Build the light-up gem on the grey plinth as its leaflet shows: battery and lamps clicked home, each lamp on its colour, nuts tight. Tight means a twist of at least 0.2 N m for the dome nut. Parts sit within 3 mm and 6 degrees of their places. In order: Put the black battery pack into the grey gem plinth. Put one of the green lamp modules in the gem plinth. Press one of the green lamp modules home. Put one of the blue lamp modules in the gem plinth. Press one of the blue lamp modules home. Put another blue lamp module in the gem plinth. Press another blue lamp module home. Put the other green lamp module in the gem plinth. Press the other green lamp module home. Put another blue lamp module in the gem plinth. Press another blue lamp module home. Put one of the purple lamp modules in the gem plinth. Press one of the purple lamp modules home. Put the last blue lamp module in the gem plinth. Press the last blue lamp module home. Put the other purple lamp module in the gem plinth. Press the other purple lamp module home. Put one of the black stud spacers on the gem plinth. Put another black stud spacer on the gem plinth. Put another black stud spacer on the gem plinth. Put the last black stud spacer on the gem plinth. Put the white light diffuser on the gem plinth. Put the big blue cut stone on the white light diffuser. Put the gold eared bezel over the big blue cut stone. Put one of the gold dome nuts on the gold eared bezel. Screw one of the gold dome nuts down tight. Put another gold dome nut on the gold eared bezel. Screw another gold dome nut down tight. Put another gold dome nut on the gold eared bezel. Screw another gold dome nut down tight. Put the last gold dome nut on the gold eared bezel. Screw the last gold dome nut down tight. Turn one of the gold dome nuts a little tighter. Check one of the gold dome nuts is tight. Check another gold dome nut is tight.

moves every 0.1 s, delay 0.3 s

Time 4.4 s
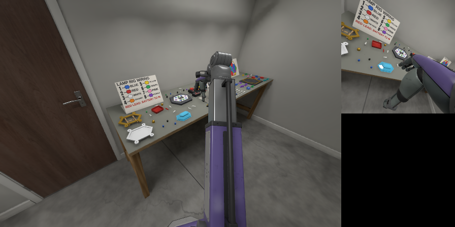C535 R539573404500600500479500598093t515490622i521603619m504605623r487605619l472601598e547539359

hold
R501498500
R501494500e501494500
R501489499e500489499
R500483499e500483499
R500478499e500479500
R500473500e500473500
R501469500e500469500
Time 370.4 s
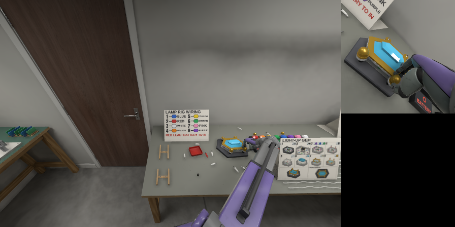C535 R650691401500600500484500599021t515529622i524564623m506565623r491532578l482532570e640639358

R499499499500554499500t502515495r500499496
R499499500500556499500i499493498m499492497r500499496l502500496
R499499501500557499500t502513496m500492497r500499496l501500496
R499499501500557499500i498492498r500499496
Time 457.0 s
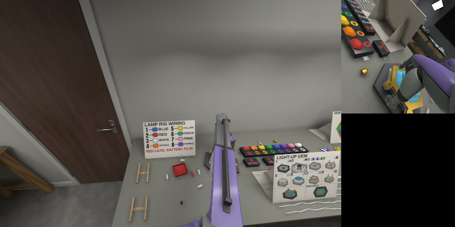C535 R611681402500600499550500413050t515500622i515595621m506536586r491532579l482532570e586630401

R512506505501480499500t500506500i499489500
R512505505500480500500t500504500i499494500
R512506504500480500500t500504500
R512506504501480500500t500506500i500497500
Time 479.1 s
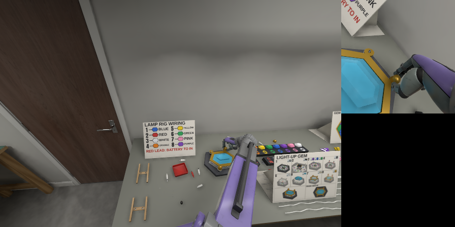C535 R609690401500600500460500592018t515531621i523564623m507565622r492528564l483531556e608637357

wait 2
R500499499500503500500t501511497i499492498m499493498
R500499499500508500500t501512497
R499500499500526500500t501512496
R499500499500543500500
R499499499500554499500
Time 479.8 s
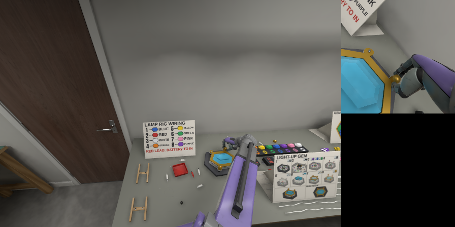C535 R609690401500600500462500593018t515531621i524564623m506564623r492528564l483531556e608637357

R499499499500557499500
R499499500500559499500
R499499500500558499500
R499499500500558499500
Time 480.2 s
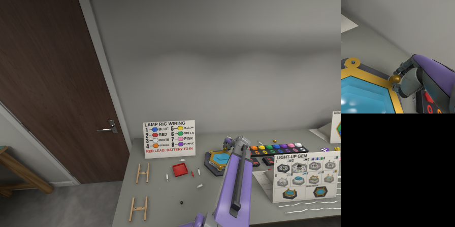C535 R609691400499600499517501599017t515532621i524564623m505564623r492528564l483531556e597637353

R500499500500558498500
R500499500500559498500
R500499500499558498500
R500499499499558499500
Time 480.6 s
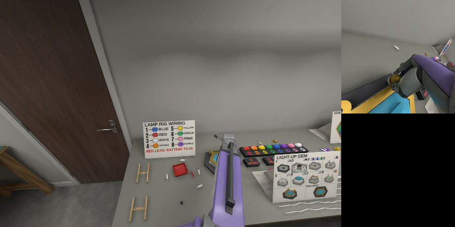C535 R609691401498600499581502559017t515532621i524565623m505564623r492528564l483531556e581637357

R501498499499558499500
R501498499499558500500
R500499499499558500500
R500499499499558500500
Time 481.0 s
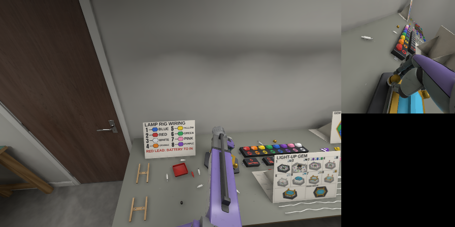C535 R609691401500600500600500496017t515532621i524564623m505563623r492528564l483531556e573638374

R500498499499555500500
R500498499499537500500
R500498498499517501500
R500498498
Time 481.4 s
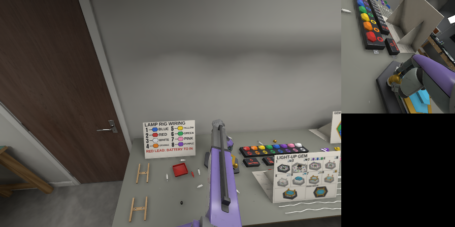C535 R609691401501600501562500421017t515531621i524564623m505563622r492528564l483531556e579638394

hold
hold
R500500499500497500500t501507498i499496499m500498499
R500501499500491500500t500499500i500501500m500499500r500500499
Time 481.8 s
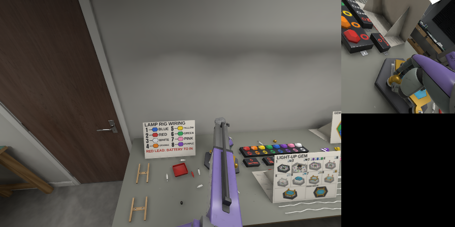C535 R609691400500600500541500409017t515531621i524563623m505563622r492528564l483531556e585638401

R500501499500474500500m500501500r500500499
R500501499500456501500t500499500i500501500m500501500r499500500
R500500499500445500500i500501500m500501500r499500500
R499499499500442500500t500499500i500502500m500501500r501500500
R499499499501442500500t499498500i500503500m500503500r501500500
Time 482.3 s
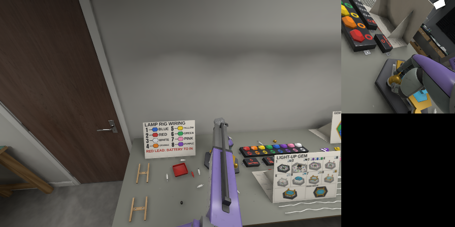C535 R609691401500600499554499416020t515529622i524565623m505563623r492528564l483531556e583639399

R500499499501442500500
R500499499501442500500m500503500r499500501l500500501
R500499499501442500500t500499500i500501500m501503500r499500503l500499505
R500499499502442500500i500501500r499502509l499500509
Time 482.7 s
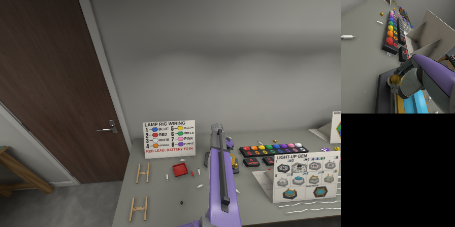C535 R609691401499600499597500474023t515528622i524567623m505565623r493528564l483531556e574638381

R500498499502442500500i500501500r499501507l500499508
R500498499502443500500i500501500l500501508
R501499500502443501500r500501503l500501506
R502499500501442501500r500501503l500502505
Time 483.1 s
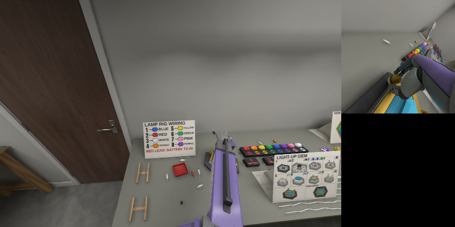C535 R609692401499600498587502548027t515526622i524568623m506569623r492529569l483531561e577638362

R502499500501442501500r500501503l500501502
R501498500501442501500l500501502
R500498501501442502500r500501501
R500498501501442502500
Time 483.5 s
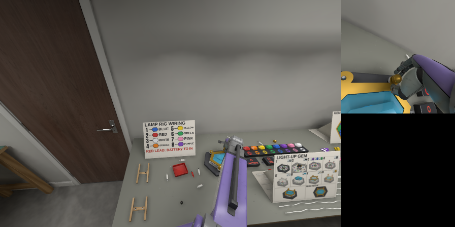C535 R609692401500600498530502595028t515526622i524569623m506569623r492530576l482531568e591638353

R501499501501442502500
R501499500500442502500
R500499500500445502500
R500498500500463502500
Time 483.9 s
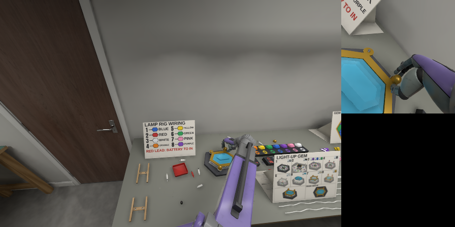C535 R609691401501600499456502590028t515526622i524569623m506569623r492531578l482532570e609638358

R500499500500483501500
R500499500
hold
hold
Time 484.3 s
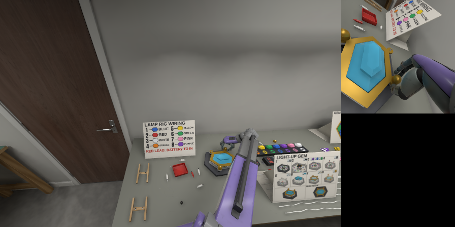C535 R609691401501600500409500542028t515526622i524569623m506569623r492532578l482532570e620638372

hold
Rt500501500m500499500
R500499499500501500500t500505500i500496500m500495500
Ri500493500
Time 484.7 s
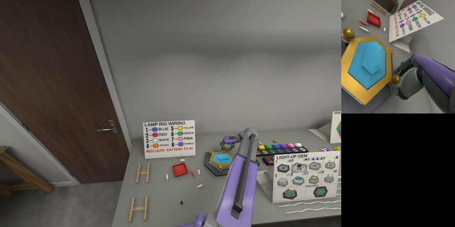C535 R609691401500600500408500539028t515526622i524569623m506569623r492532578l482532570e621638374

R499499500500501500500t500504500i500495500m500495500
R499499500500503500500t500504500i500495500m500498500
R500499500500508500500t501504499i499498499
R500500499500525500500t501510497i499496499m500497498r500499497l501500498
R499500499500542500500t502515494i498493498m500494497r500499496l502499496
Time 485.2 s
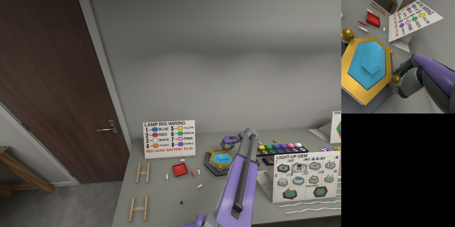C535 R609691401500600500408500540020t515529622i524565623m506565623r492532578l482532570e621638373

R499499499500554500500t502514495r500499496
R499499499500557500500t503515495i499491498m500493498r500499496l502499496
R499499499500558499500r500499496l501499496
R499499499501558499500r500499496l501499496
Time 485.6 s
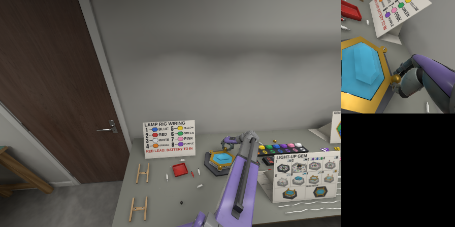C535 R609691401500600499424501564018t514531622i524564623m506564622r492531576l482532568e617638367

R499499499501558499500t504514495r500499496l501499496
R498499500501558499500r500499496l501500496
R498499500500558498500
R498499500500558498500r500499496
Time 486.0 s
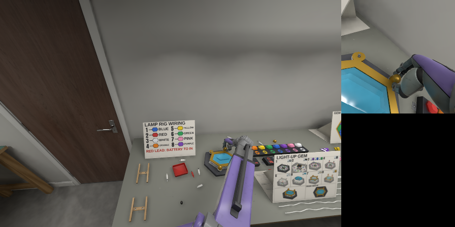C535 R609692401499600499499501600017t513532621i524564623m507564622r492530571l483530562e602638354

R499499500500558498500r500499496l500501498
R499499500500558499500
R500499501500558499500
R500499501499558498500t504514496r500500497
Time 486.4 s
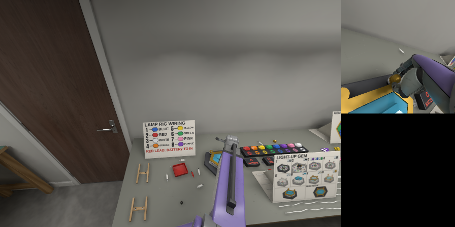C535 R609692401499600499568502573017t514532621i524564623m507564623r492529568l484530559e584638355

R500499501499558498500
R500499500499558499500
R500499500499558500500
R500499500499558500500
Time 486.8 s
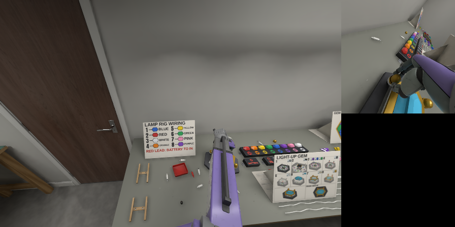C535 R609691401499600500600501505017t514531622i524564623m507563622r492528565l483531557e574638369

R500499500499559500500
R501499500498555500500
R501498500498537500500
hold
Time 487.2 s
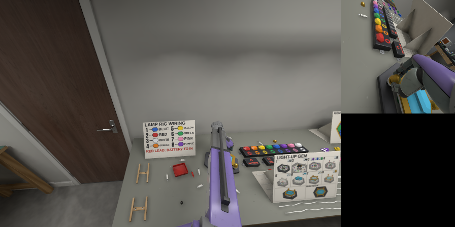C535 R609691401500600501576501435017t515531622i524564623m507563622r492528564l483531557e577638389

hold
Rt505515495r499501498
hold
R501499499500499500500t502508498i499496499m500497499r500500499
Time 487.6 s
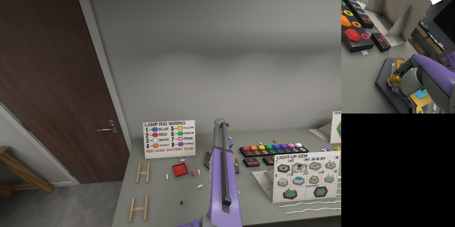C535 R609691401501600500542500409017t514531622i524564623m507563622r492528564l483531557e585639401

R501499499500496500500t499500500i500499500m500501500r500499500
R501499499500484500500i500501500
R500499499500465500500t500499500i500501500m500501500
R499499499500450500500i500501500m500501500
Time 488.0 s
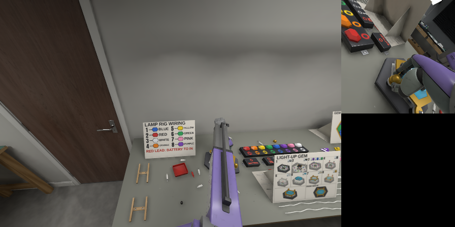C535 R609691401500600500543500410018t514530622i524564623m507563623r492528564l483531557e585639401

R499499499500443500500t500499500i500501500m500501500
R500499499500442500500t500496500i500504500m500504500
R500499499500442500500
R500498499501442500500r500501502l500500502
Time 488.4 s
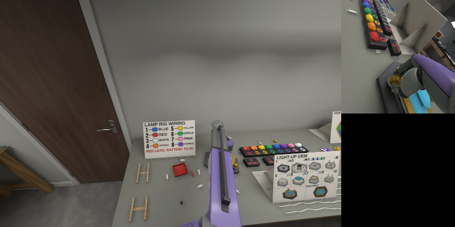C535 R609691401500600500573500432021t514529622i524565623m507565623r492528565l483531557e579639393

R499498499501441500500r500501505
R499499499502441500500t501500500r500501506l500500508
R500499499502442500500r499502509l500499508
R501499499502443500500i499500500r499502507l499501508
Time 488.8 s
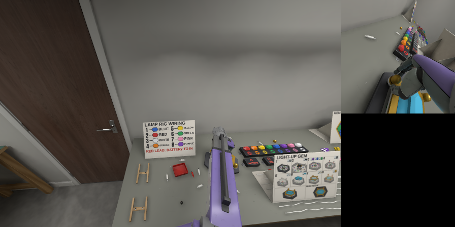C535 R609691401499600498599501511029t514525622i524569623m507569623r492528566l483531558e574638374

R501499499501443500500t500501500r499502505
R501499499501442500500l500502504
R501499499501442501500r500501502
R501498500502442501500
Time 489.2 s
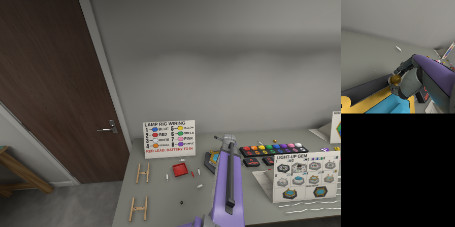C535 R609692401500600498563502577029t515525622i524569623m507569623r492530575l482531566e581638357

R501498501501442502500l500500502
R501499501501442502500
R501499500500442502500
R500499500500442502500
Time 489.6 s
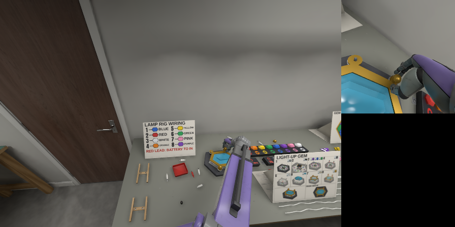C535 R609691401501600499492501600028t515526622i523569623m507569623r491531578l482532569e598638353

R500499500500441501500
R500498500500453502500
R500498500500473502500
hold
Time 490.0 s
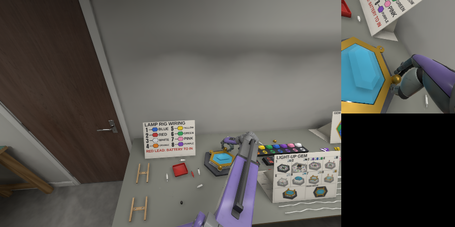C535 R609691401501600499426501567028t515526622i523569623m507569623r491532578l482532570e615638363

hold
hold
R499500500499501500500t500504500i500494500m500496500
Rt500506500i500493500m500495500
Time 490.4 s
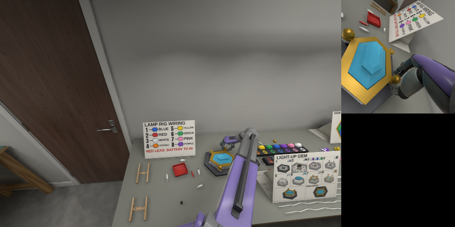C535 R609691401500600500408500539028t515526622i523569623m507569623r491532578l482532570e621638373

Ri500493499m500495500
R500499499500501500500t500501499i500495499m500495500
R500499499500503500500t500504499i500498500m500499500
R500499499500507500500t501510496i499495499m499497498r500499497l501500499
R500499499500524500500t502516495i499493499m499494497r500499496l501499496
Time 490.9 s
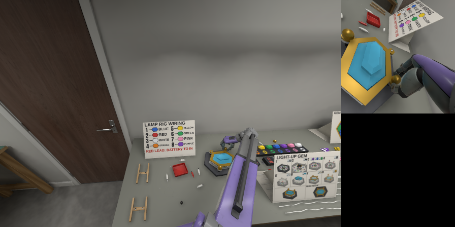C535 R609691401500600499408500539021t515529623i524564623m507565623r491532578l482532570e621639374

R500499500500543499500t502517495i499491498m499492497l502499496
R499499499501555499500t502515495r500499496l502499496
R499499499501557499500i498491498r500499496l501500496
R499499499501558499500r500499496l501499496
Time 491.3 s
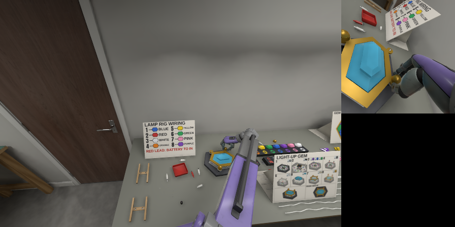C535 R609691401500600499414500551019t515530622i524563623m506564623r491531577l482532568e620639371

R500499500501558499500r500499496l501499496
R500499500501558499500t503515495r500499496l501500496
R500499499500558499500
R499499499500557499500r500499496
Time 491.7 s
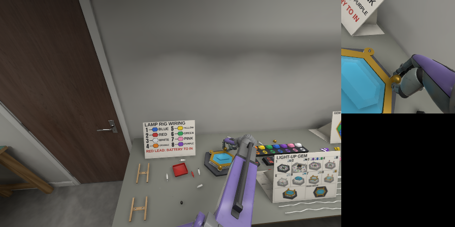C535 R609692401499600499470501596018t514530622i524563623m506564623r492530572l484531563e606638356

R499499500500557498500r500499496l500500498
R499499500500558498500
R500499499500558498500r500500496
R500499499499558498500
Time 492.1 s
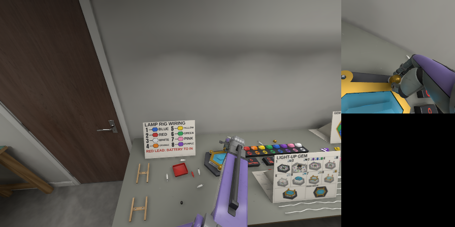C535 R609692401498600499545502589018t515531622i524563623m506564623r492529569l484531559e588638353

R500499499499558499500
R500499499499558499500
R500499499499558499500
R500499499498558499500
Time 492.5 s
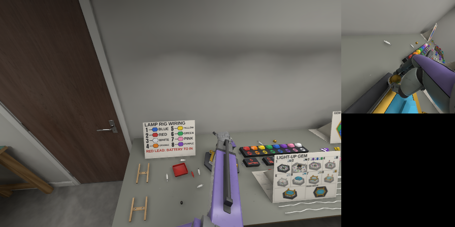C535 R609692401499600500594501533018t515530622i524563623m506564623r492528566l484530557e576638365

R500498499499558500500
R500499499499558500500
R500499499499554500500
R500498499499536500500
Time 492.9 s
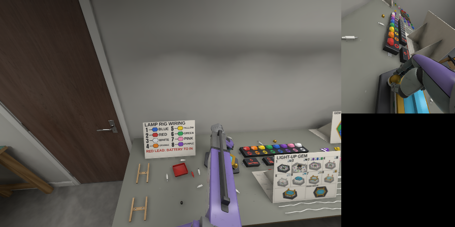C535 R609692401500600500591500458018t516530622i524563623m506563623r492528565l484530557e575638385

hold
hold
R499499499500500501500t501514495i499493498m500495497r500501497l500501500
Rt501515495i498492498m500494497
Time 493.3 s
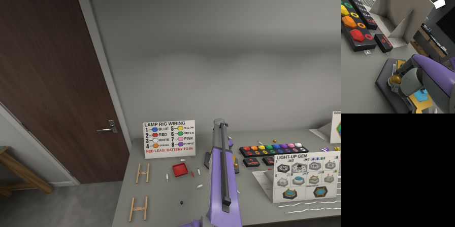C535 R609691401501600500545500410018t515530622i524563623m506563623r492528565l484530557e585639400

hold
R500498499500498500500t500508498i499495499m500497499r500500499l500500501
R500498499500495500500t501500500i501500500m500500501r500499501
R499498499500483500500t500499500
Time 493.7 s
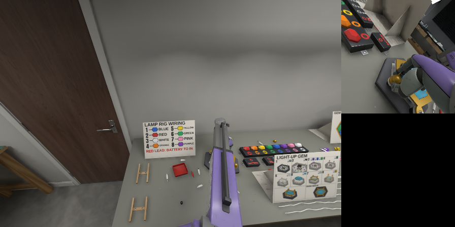C535 R609692401500600500542500409018t515530622i524563623m506563622r492529564l483531556e586639401

R499499499500465500500i500501500m500501500
R499499499500450500500t500499500
R500499499500443500500i499501500m500502499
R500499499501442500500t500496500i500504500m500505500
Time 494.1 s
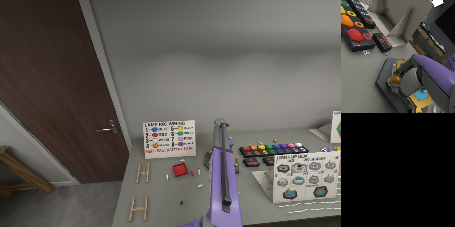C535 R609691401500600500549500413020t515529622i524564623m506564623r492528565l483531556e584639400

R500499499501441500500i500504500
R500499499501441500500m500503500r500501502l500500502
R500499499501442499500r500500504l500499506
R500499499502442500500t500501500r499502508l500500505
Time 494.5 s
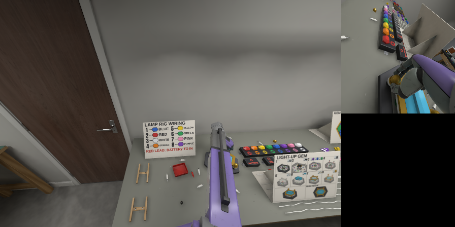C535 R609691401499600499589500455023t515528622i524565623m506566623r492528565l483531556e575638384

R500498499502442500500l500501508
R500498499502442500500r499501505l500501505
R501498499502442500500r500501503l499501507
R501499499502442500500r500501503l499501505
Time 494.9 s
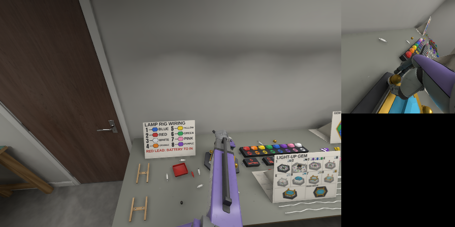C535 R609692401499600498592502539029t515525622i524569623m506570623r492529570l483530561e576638364

R502499500502442501500r500501503
R502499500501442501500l500501502
R501498501501442501500l500500502
R501498501501442501500
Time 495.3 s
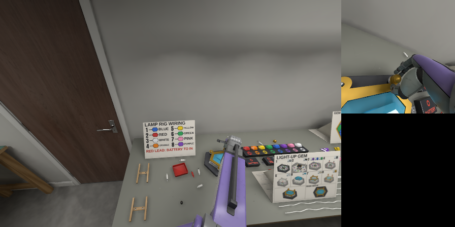C535 R609692400500600498539502592028t515526622i524569623m506570623r492531576l482532568e589638353

R501499500501442502500
R501499500500442502500
R501499500500442501500
R500498501500453501500
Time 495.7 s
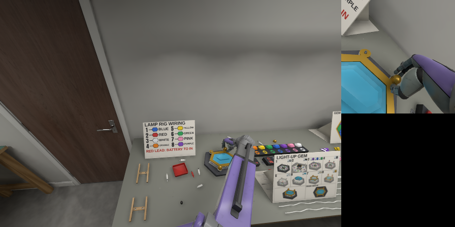C535 R609691401501600499464502593028t515526622i524569623m506570623r491531578l482532570e607638357

R500499500500474501500
R500499500499491501500
hold
hold
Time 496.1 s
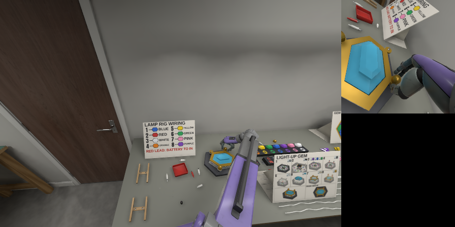C535 R609691401501600500411501546028t515526622i524569623m506570623r491531578l481532571e620638371

hold
hold
Rt500504500i500496500m501497500
R500499499500501500500t500506500i500494500m501494500
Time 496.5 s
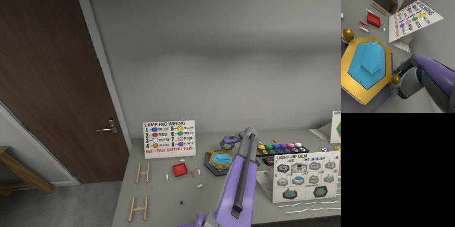C535 R609691401500600499408500539028t515526622i524569623m506570623r491531578l481532571e621638374

Ri500494500m500496501
Rt500500499i500494499m500495500
R499500500500502500500t500503499i499498500m500499500
R499500500500508500500t501510497i499496499m500496498r500500497l501500498
R500500499500525500500t501516495i499494499m499494497r500499496l502499496
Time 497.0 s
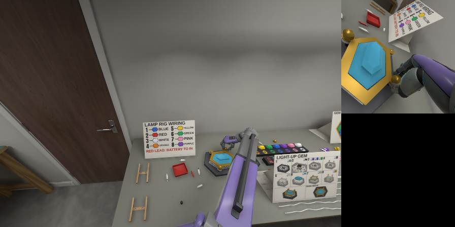C535 R609691401500600499408500540020t515529623i524564623m506566623r491531578l481532571e621638374

R500499499501543500500t502517494i499493498m499493497r500499496
R499499499501554499500t501510497i499495499m500496498r500499496l502500496
R499499500501557499500t501511497i499494499m500494498r500499496l502500496
R499499500500558499500t502513496i499493498r500499496
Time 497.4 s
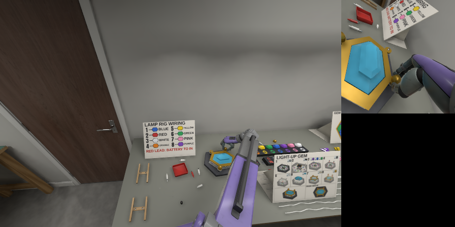C535 R609691401500600499418501558018t515531622i524563623m506565623r492531576l482531568e620638371

R500499500501558499500t502514495m499492497r500499496l501499496
R500499500501558499500r500499496l500499496
R500499500501557499500r500499496
R499499500500557499500m500493497r500499496l500500497
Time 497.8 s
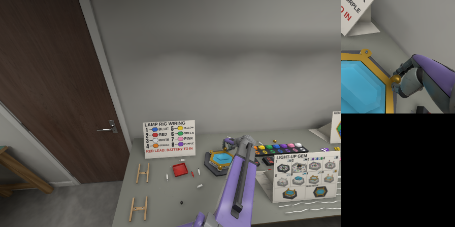C535 R609691401499600498480502598018t515531622i524563623m506565623r492529572l484531563e606638356

R499499500500558498500r500499496
R500499500500558498500
R500498500500558498500i498492498m500492497r500500497l500501499
R500498500499558498500
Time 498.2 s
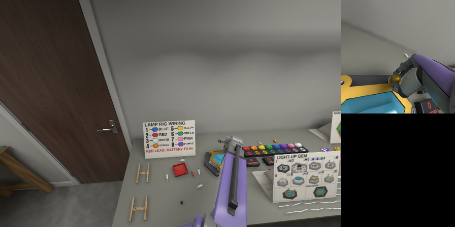C535 R609692401498600499553502585017t515532621i525563623m506565622r492528568l483530558e588638353

R500499500499558499500
R501499500499558499500
R501498499499558499500r500501498l501500500
R501498499498558499500
